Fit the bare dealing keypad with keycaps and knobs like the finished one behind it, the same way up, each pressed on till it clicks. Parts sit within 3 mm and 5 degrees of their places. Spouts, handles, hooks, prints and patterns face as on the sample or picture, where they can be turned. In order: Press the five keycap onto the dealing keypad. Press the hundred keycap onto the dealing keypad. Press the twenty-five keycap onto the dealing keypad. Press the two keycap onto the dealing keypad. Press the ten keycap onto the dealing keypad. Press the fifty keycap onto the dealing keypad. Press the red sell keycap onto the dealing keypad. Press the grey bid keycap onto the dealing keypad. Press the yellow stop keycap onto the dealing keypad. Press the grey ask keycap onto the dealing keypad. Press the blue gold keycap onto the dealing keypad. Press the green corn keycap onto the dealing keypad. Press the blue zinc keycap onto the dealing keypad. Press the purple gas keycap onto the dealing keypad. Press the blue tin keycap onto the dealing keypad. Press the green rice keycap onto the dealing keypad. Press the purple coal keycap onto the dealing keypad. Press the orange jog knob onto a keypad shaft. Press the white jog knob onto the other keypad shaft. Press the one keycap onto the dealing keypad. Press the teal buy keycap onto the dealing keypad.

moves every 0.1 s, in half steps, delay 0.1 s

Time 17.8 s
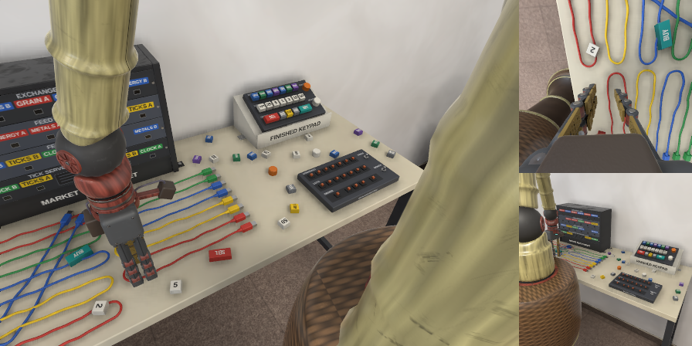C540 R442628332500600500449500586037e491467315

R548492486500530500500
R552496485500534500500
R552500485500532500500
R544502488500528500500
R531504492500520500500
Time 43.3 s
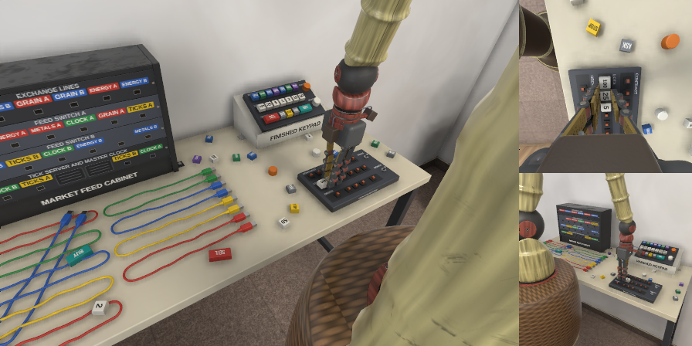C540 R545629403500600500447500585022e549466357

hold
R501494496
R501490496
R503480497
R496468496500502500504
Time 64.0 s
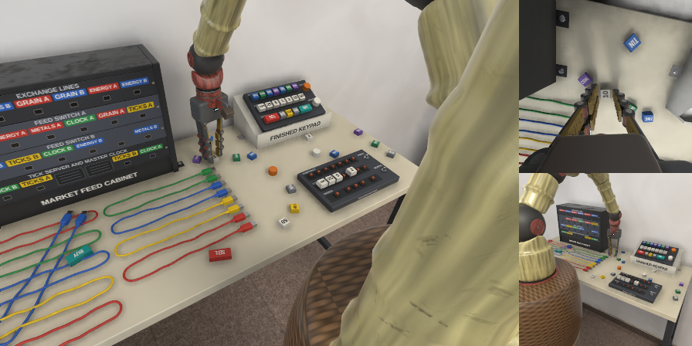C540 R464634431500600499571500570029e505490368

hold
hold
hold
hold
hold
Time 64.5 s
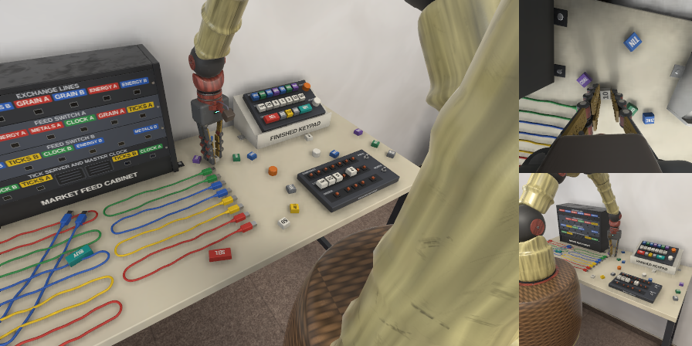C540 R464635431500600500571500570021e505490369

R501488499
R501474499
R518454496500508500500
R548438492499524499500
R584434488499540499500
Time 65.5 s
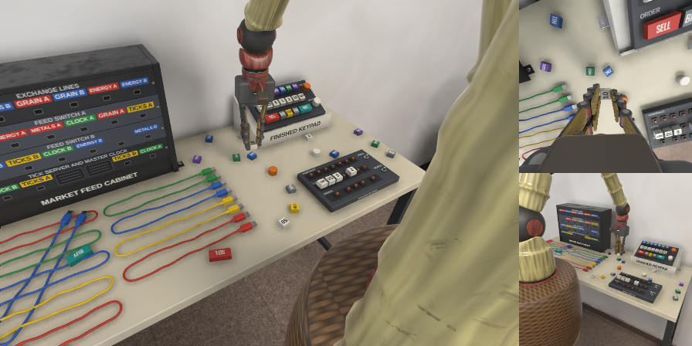C540 R496618426499600500598501522021e523472362

R632488480500566497500
R632492483499566499500
R633494481499564499500
R633498481499564499500
R630502481500566497500
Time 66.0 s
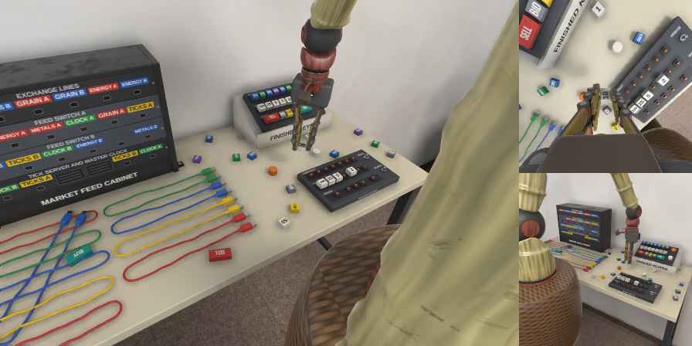C540 R531616421499600500593501463021e541465358

R630508481500566497500
R625516481500562497500
R615522483499556499500
R589526488499544499500
R552528493500526497500
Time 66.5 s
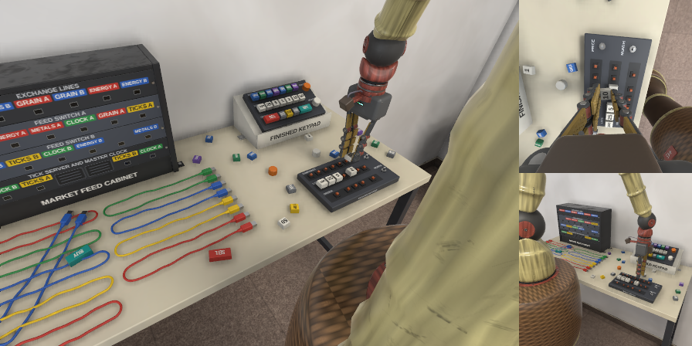C540 R563620417499600500559501420021e558464357

R521520496500512497500
R506508497
hold
hold
hold
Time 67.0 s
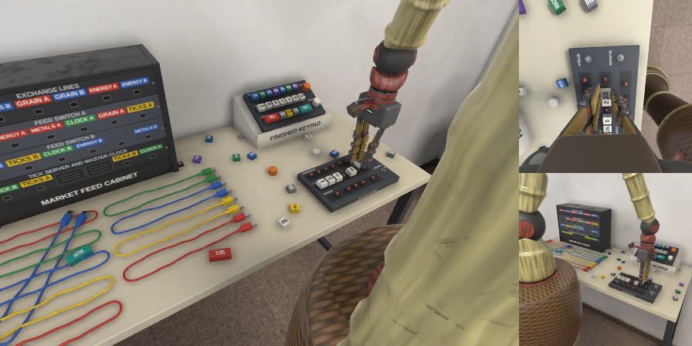C540 R568624417500600500552500415021e562467360

R499498499
R496498499
R494498497
hold
hold
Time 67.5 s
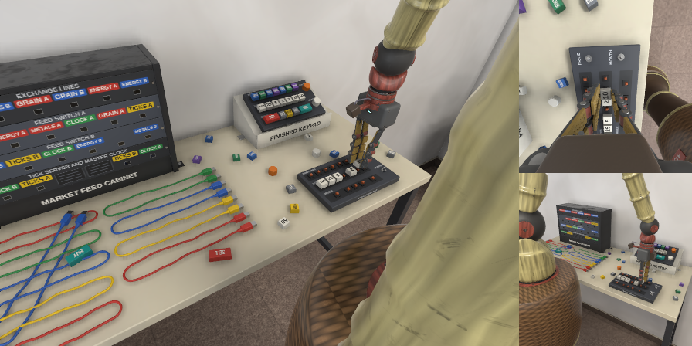C540 R567624416500600500552500415021e562467360

hold
R501500499
R503504497
R503508497
R501510496
R500512497
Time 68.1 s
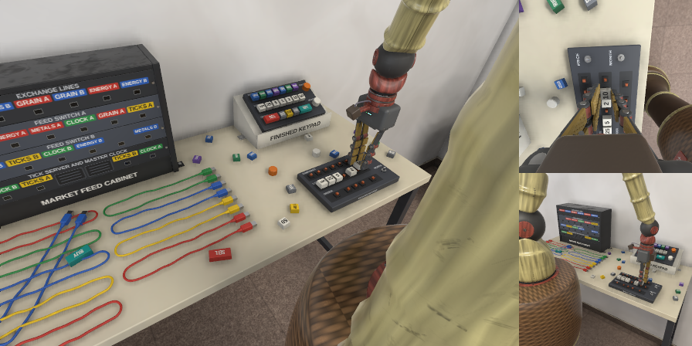C540 R568626416500600500552500415021e562468360

R500512497
R500512497
R499512496
R499520493
R499522493
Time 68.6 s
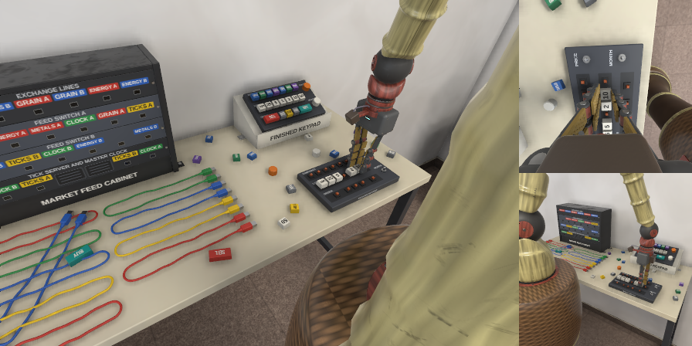C540 R568629416500600500552500415021e562470362

R499524493
R499524493499500499500
hold
hold
R500510494500500500510
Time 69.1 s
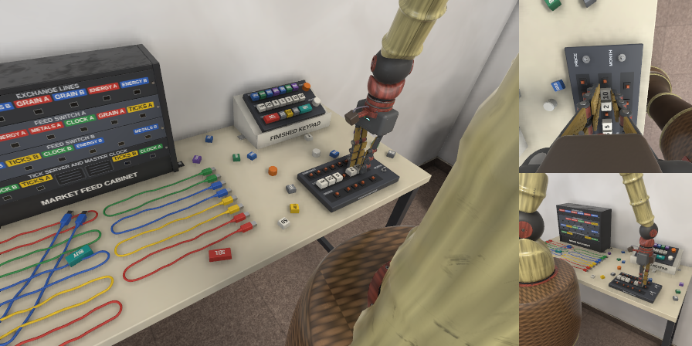C540 R568629416500600500552500415021e562471363

R499498496
R500496497
hold
hold
hold
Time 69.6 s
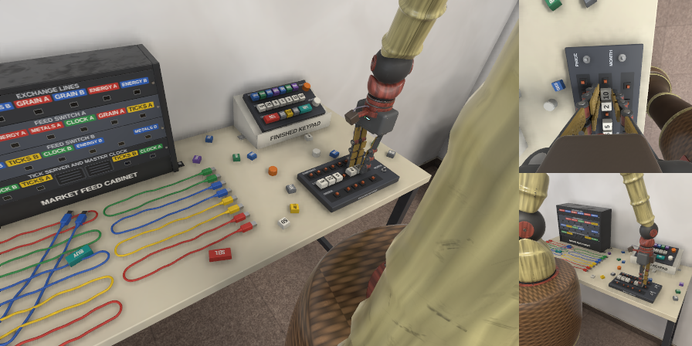C540 R568629416500600500552500415028e562470362

hold
R500494497
R499484496
R494474494500500500505
R479462481500498500500
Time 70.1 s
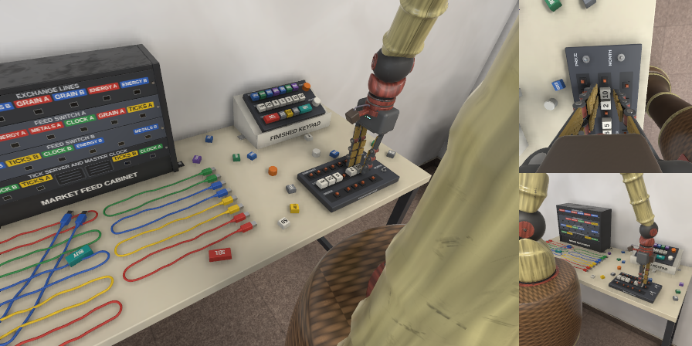C540 R568627416500600500552500415031e562469361

R461456466
R438462449500496500500
R424476434500494500500
R417488430497492500500
R417492430497492500500
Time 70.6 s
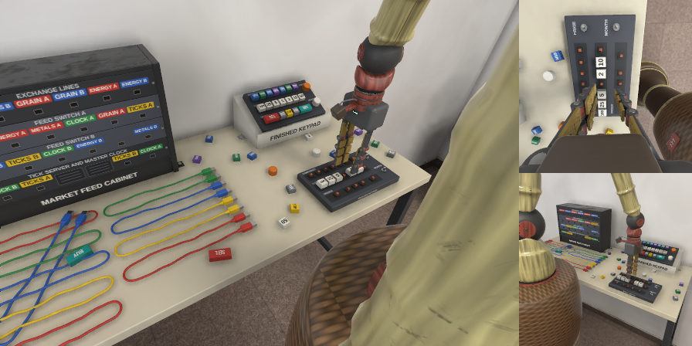C540 R554619404500600501555500417037e555461351

R417498430499492501500
R419500429500494503500
R419502429499494501500
R419506429499492501500
R419512429499492501500
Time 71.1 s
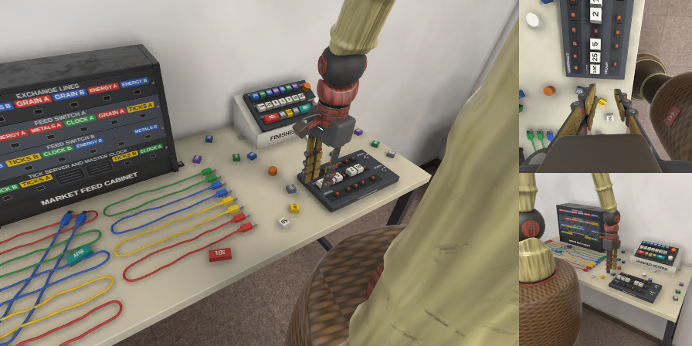C540 R531619386501600500561500421037e544456341

R421518431500494503500
R430524437500494503500
R442530447
R465530467497498503500
R485524484497498503500
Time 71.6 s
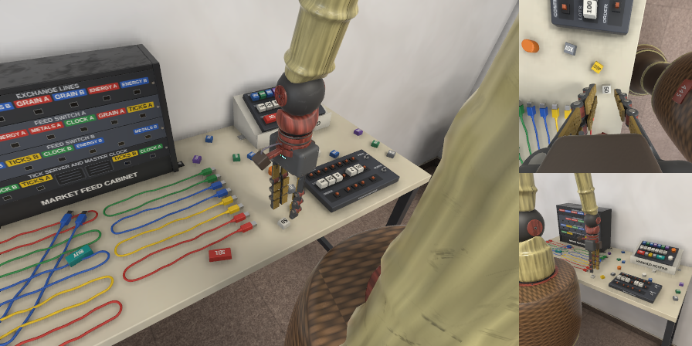C540 R513626370501600501565500424037e531458337

R497512494
R500502497
hold
hold
hold
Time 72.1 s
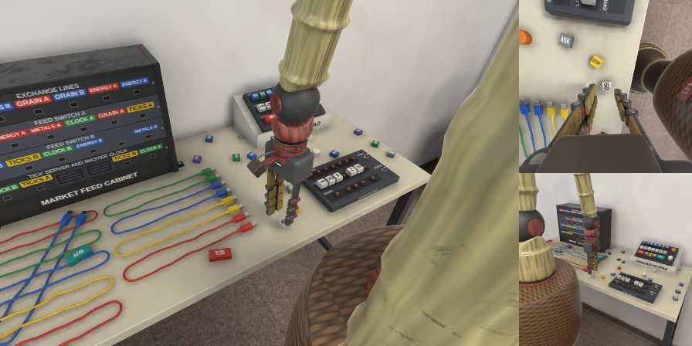C540 R512628369500600500566500425037e529460339

R503498500
R506498500
R506498500
hold
hold
R507504501
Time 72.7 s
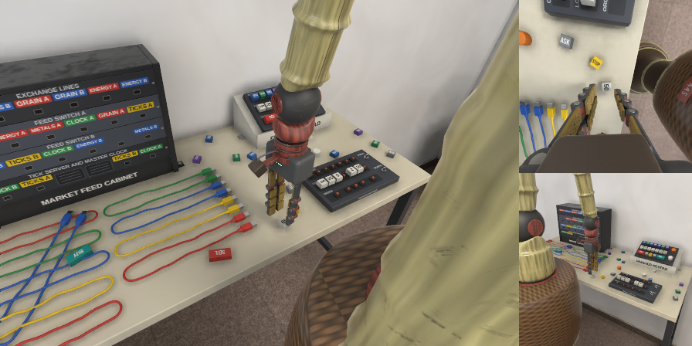C540 R512628369500600500566500424037e529461339

R514512503501502499500
R514520503
R508522503501502501500
R506520500
R504516499500500500483
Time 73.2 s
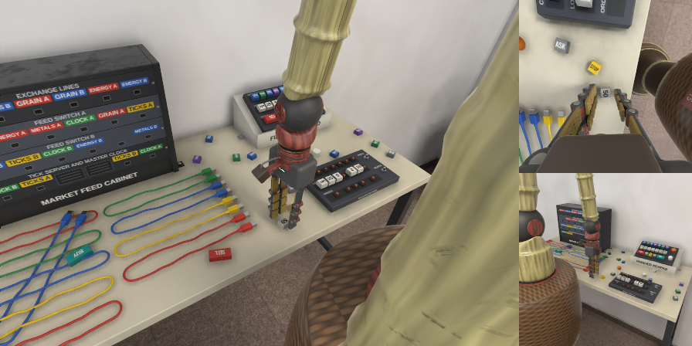C540 R514633370500600500564500424036e528464343

R503510497
R501506499500500500479
hold
hold
hold
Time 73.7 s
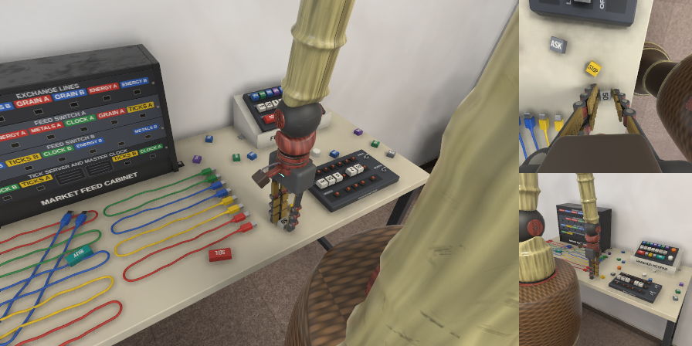C540 R514636370500600500565500424027e527466345

hold
hold
R503494497
R503482497
R504468501500496500500
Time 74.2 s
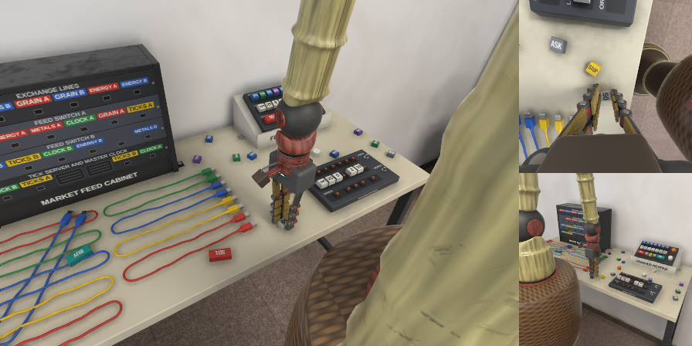C540 R514635370500600500565500424022e527466345

R517450511500478500500
R534442523500456500500
R546450533500440500500
R552462541500430500500
R553474543500426500500
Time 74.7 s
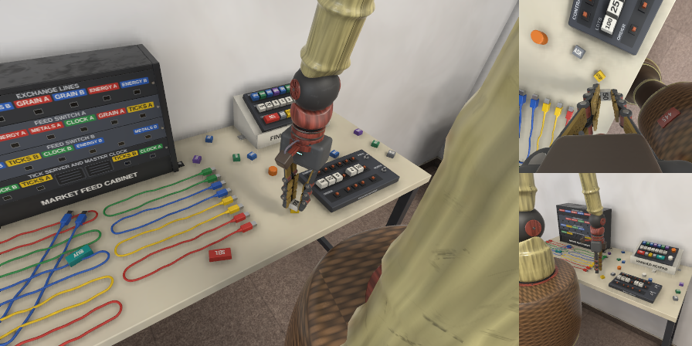C540 R521624376499600500587501450021e535458339

R553478543500424500500
R553484540501424499500
R553484543501424499500
R553486540501424499500
R553488543501426499500
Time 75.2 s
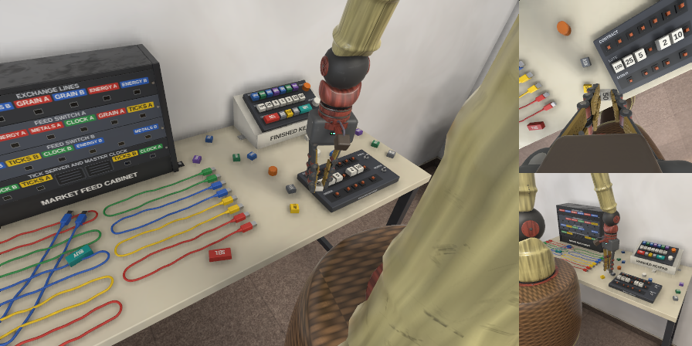C540 R535619387499600500598501518021e544456341

R553492540501426499500
R552494541501424499500
R552494541501424499500
R552494541501426499500
R553496540501426499500
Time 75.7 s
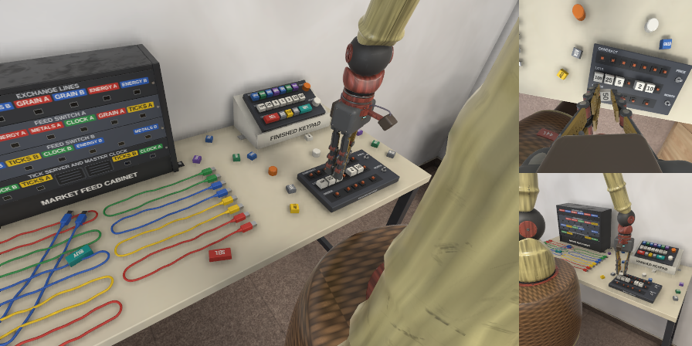C540 R549618399500600499565501576021e551458346

R553498540501424499500
R552502541503424500500
R552502541501426501500
R551504540500426500500
R551506540501426499500
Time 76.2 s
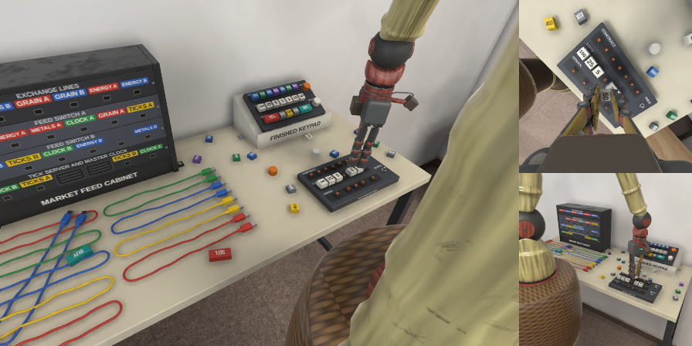C540 R563618411499600499501501600021e558461352

R548512537501430499500
R541516533503438500500
R530520521503456500500
R515518510501474499500
R506510503501488499500
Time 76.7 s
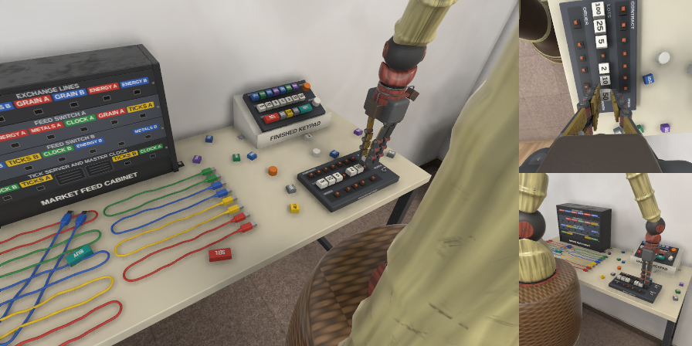C540 R573623419499600499450500587021e565467360

hold
hold
hold
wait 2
R497496497
R496496496
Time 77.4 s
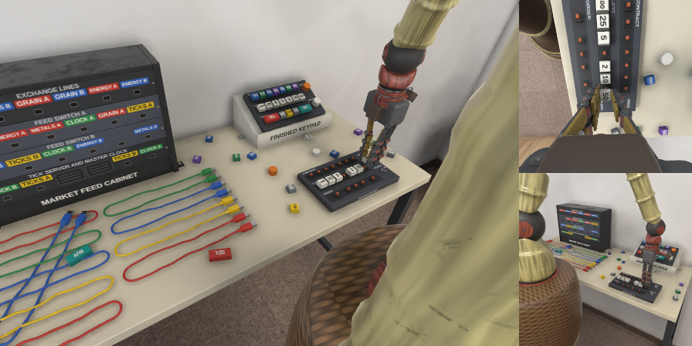C540 R574624420500600500448500585021e565468361

hold
hold
hold
R497498497
R497504497
R496508499
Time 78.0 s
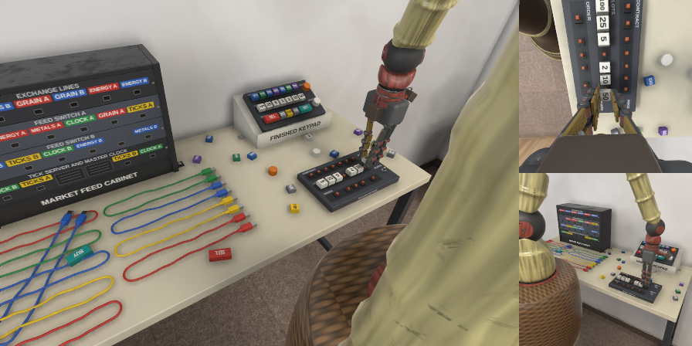C540 R573624419500600500448500585021e565468361

R497510497
R499510499
R500512497
R500512497
R499514496
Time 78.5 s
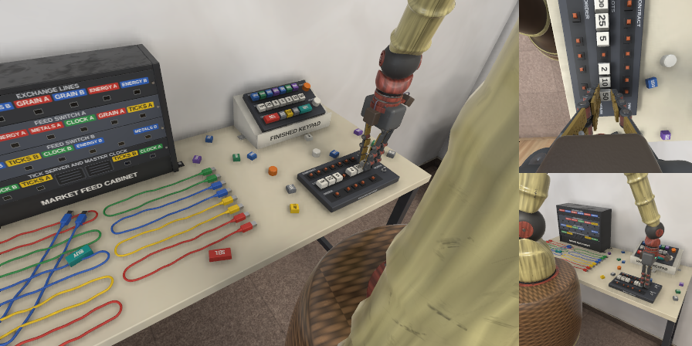C540 R573628419500600499448500585021e565471363

R499516496
R499520493
R499518493
R499520493
hold
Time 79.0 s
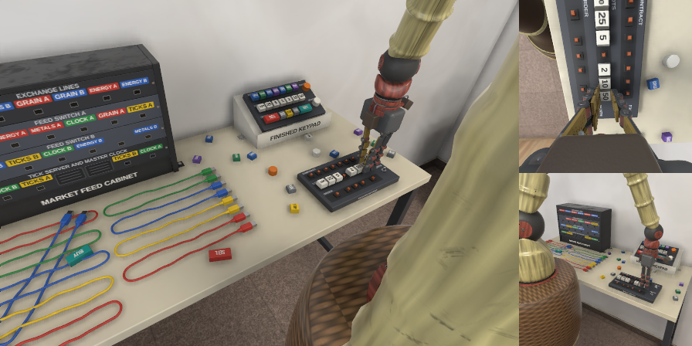C540 R573630419500600500448500585021e565472364

hold
R499508496500502500510
R500498497
R500496497
R500494497
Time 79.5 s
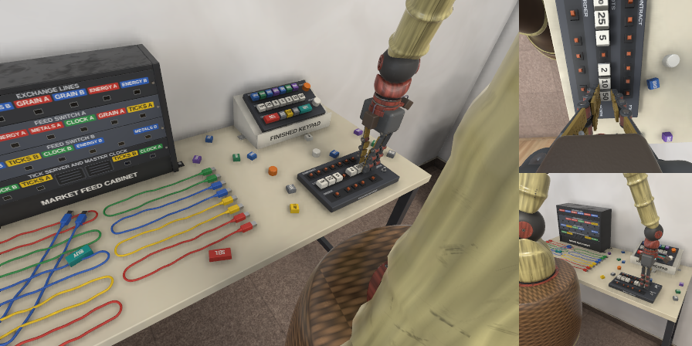C540 R573630419500600500448500585023e565472364

R500494497500500500500
hold
hold
R497494497
R497480497
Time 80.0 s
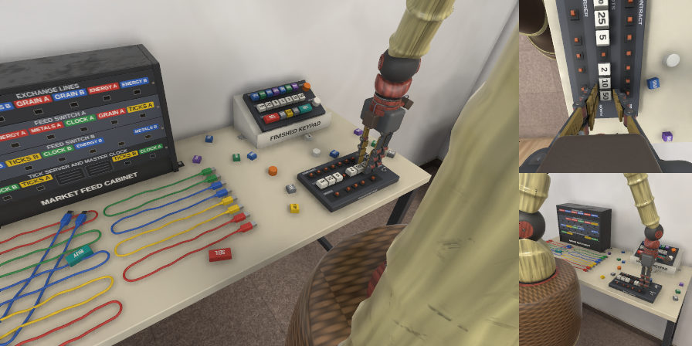C540 R573629419500600500448500585032e565472363

R494466494500500500505
R469456474500504500500
R438456451500506500500
R411464433500508500500
R399474426500510500500
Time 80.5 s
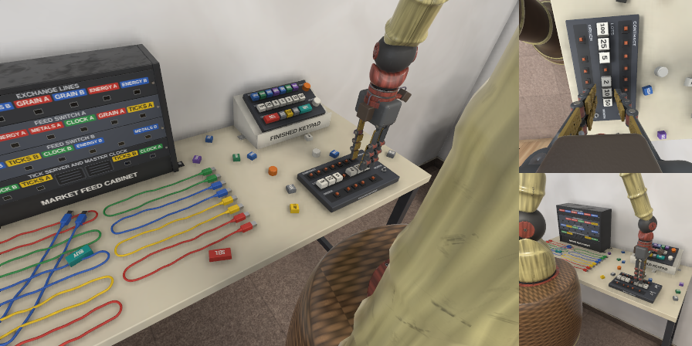C540 R564621413500600501451500587037e561465356

R395484421499512501500
R396490420499512501500
R396492420499510501500
R396494420499510501500
R395496419497512503500
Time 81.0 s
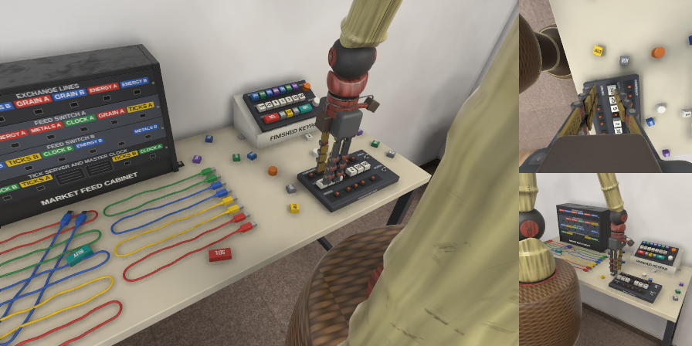C540 R536617392501600501460499591037e547457343

R395500419497512503500
R396502420499510501500
R396504420499510501500
R395506421499512504500
R396508420499512504500
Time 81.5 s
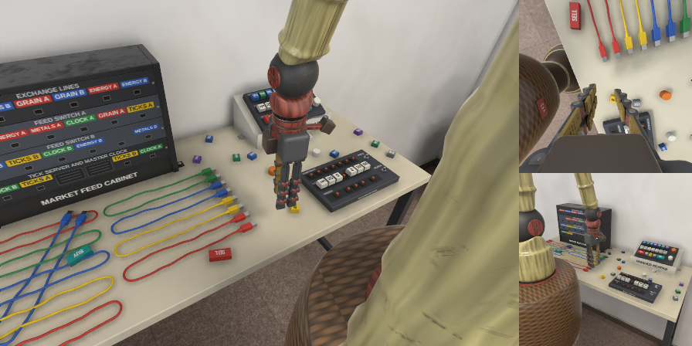C540 R508618371502600501469500595037e532455333

R399512420497510503500
R400518421497510503500
R407526429497510503500
R420530439497508503500
R447530457497506503500
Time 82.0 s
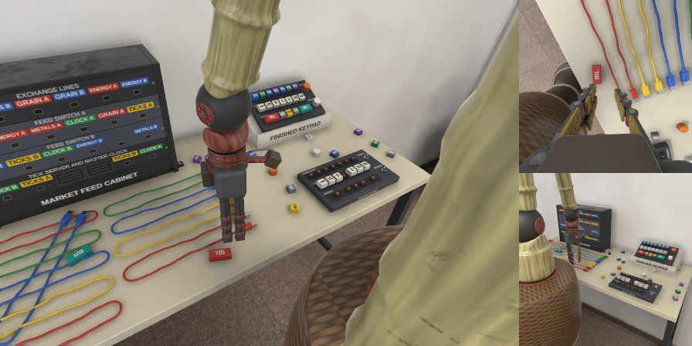C540 R482623352501600501479500598037e516458325

R472526477
R492514491
R499502499500500503500
R501498499
hold
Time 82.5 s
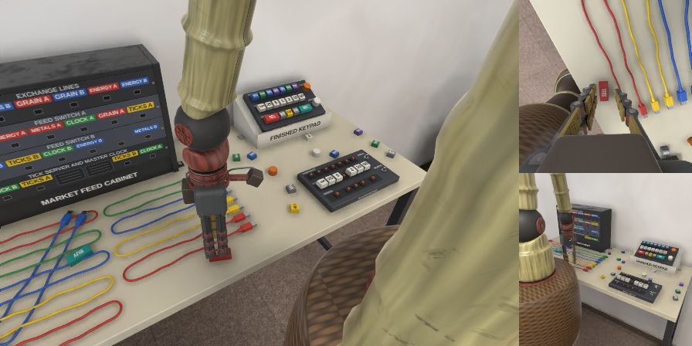C540 R476628347500600500481500598037e509462325

R501498499
hold
R504498501
hold
hold
hold
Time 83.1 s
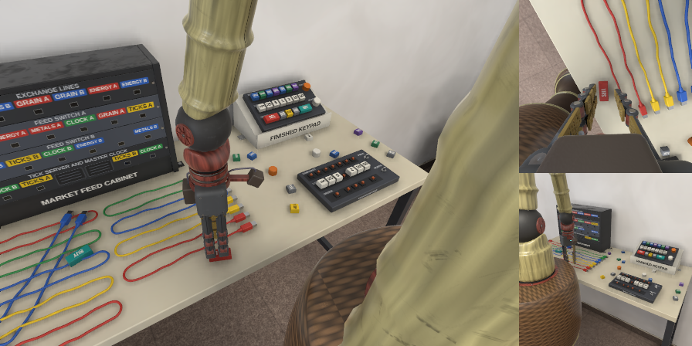C540 R476628348500600500481500598037e509462325

R507504496
R511512494
R511520494
R507522496
R504520499
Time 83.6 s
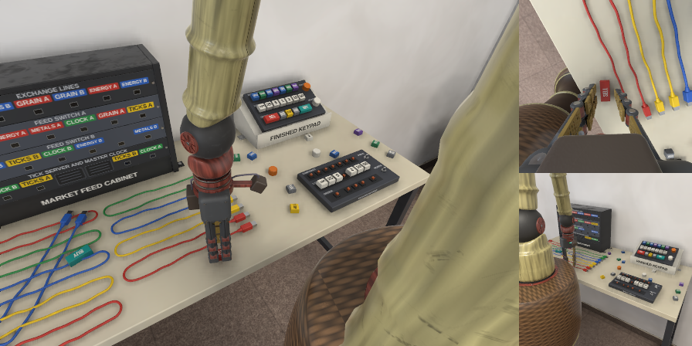C540 R478632347500600500480500598037e507464326

R503516500500500500483
R501510499
R503506497501500501479
hold
hold
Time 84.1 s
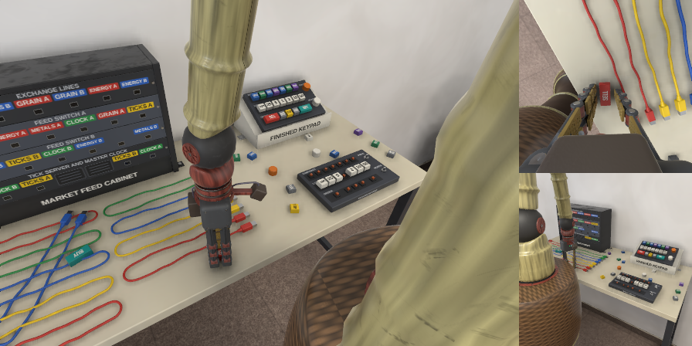C540 R478636347500600500480500598034e505467328

hold
hold
hold
R503494500
R503484500
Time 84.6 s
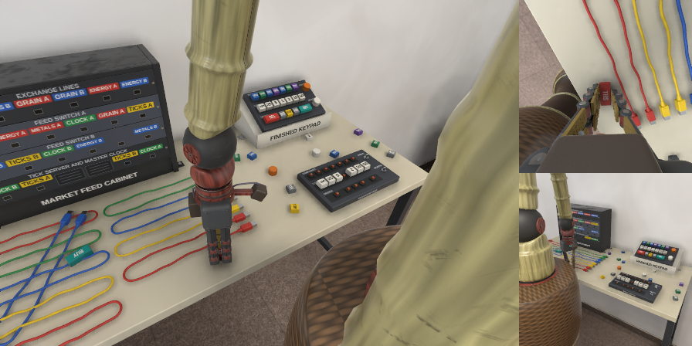C540 R478636347500600500480500598022e505467328

R506468500500502500500
R518450507500518500500
R535440519500538500500
R552446530499556499500
R561460536499566499500
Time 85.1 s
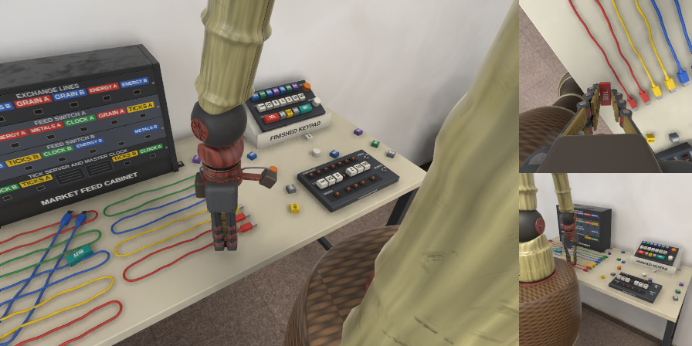C540 R483625350499600500499500600021e513460325

R563472539499570499500
R562476540501570499500
R563480539501570499500
R565484537500572497500
R568488537500572497500
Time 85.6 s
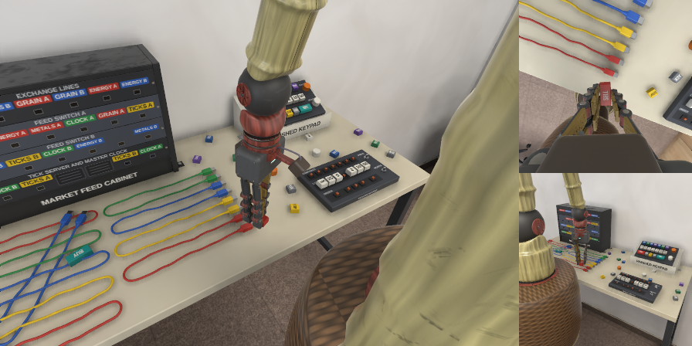C540 R499619360499600500559501580021e526454327

R566490539501570499500
R565490540501570499500
R565492540500572497500
R563494539500572497500
R565496537500570497500
